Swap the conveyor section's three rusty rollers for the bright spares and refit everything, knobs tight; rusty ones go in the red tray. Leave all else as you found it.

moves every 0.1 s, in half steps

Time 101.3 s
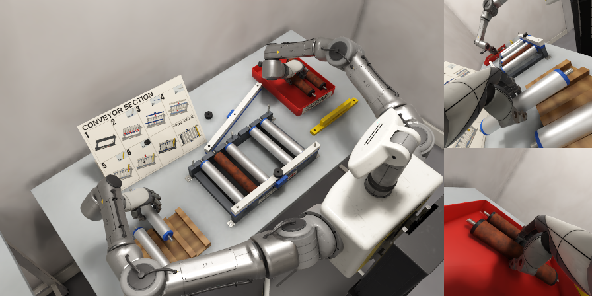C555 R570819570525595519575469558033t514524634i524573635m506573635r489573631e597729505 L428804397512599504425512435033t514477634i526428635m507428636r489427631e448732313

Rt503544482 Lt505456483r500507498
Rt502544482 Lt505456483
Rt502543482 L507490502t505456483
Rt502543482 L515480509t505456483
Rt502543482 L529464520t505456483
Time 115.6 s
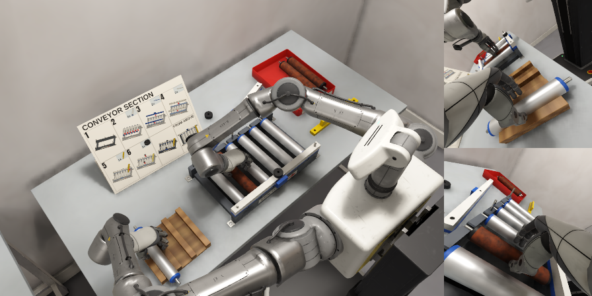C555 R501808442510599508576487564041t514522634i525579635m506579635r489580631e544723454 L434813366504600503425505435042t514478634i525420635m506420635r489420632e458719294

R504526499e498532501 L503516500
R504518499e497522497
R504510499 L504500499
Rm500503501 L504500499502500499500
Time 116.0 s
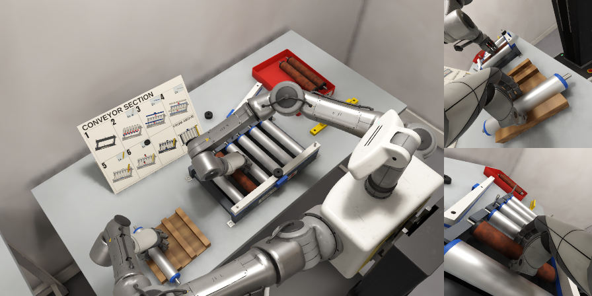C555 R501812442510599508576487564039t514523634i525579635m507576635r489580631e544727455 L434815366503600503425505435042t514478634i525420635m506420635r489420632e458720294

Rm500505501
hold
Rm500506501 Lt500498500i500503500m500503500r500503500
Lt501496500i500505500m500505500r500505500
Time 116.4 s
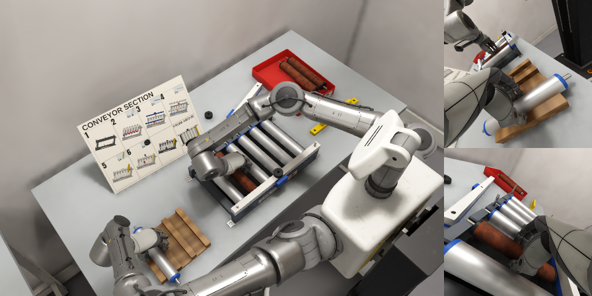C555 R501812442510599508576487564039t514523634i525579635m507576635r489580631e544727455 L434815366504600504425505435041t514478634i525421635m506421635r489420632e458720294

Rm500507501 Li500505500m500505500r500505500
Rt500499500 Lt501496500i500505500m500505500r500506500
Rm499507502 Lt501495500i500505500m500505500r500506500
Rt500498500m499508502 Li499500500m500501500r500506500
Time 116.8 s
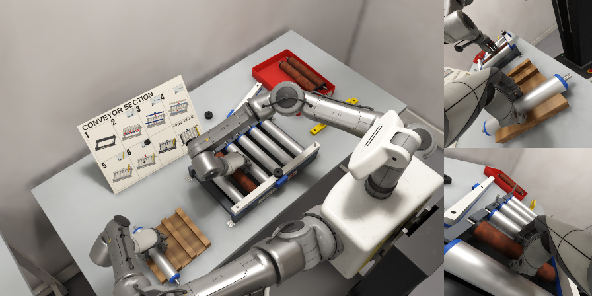C555 R501812442510599508576487564038t514523634i525579635m507577635r489580631e544727455 L434815366504600504425505435034t514476634i525426636m506426636r489428632e458720294

L503500500t501495500i500499500r500506500
Rm499509502 L503500500t500496499i500503499m500502499r500501500
Rt500497501 Lt500492499i500506499m500504499r500503499
Lt500493499
Rm500509501 Lt500492498m500504499
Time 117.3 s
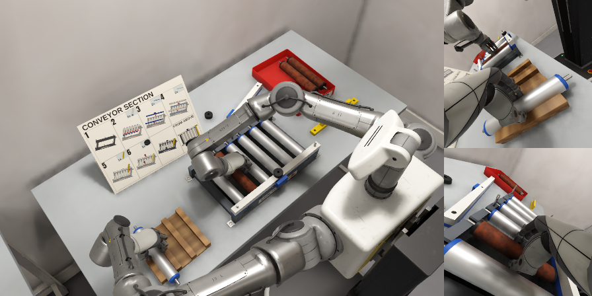C555 R501812442510599508575487564039t514523634i525579635m506577635r489580631e543727455 L434815366504600504424505435032t514476634i525428635m506427636r489430632e458720295

Rm500510501 Lt501492498
Lt501492498
Lt500492499
Rt500497500m500511502
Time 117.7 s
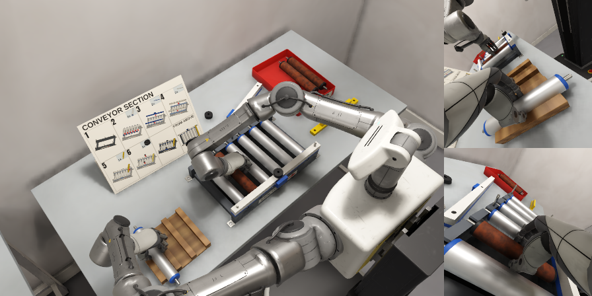C555 R501812442510599508576487564039t514523635i525579635m507578635r489580631e543727455 L434815366504600504424506435031t514475634i525428635m506428636r489430632e458720295

Rt500501499i500497500m500502501r500498500
Rt500502500i500495500m500497501r500495500
Ri500495500m500496501
Rt500501500i500495500m500502500r500495500
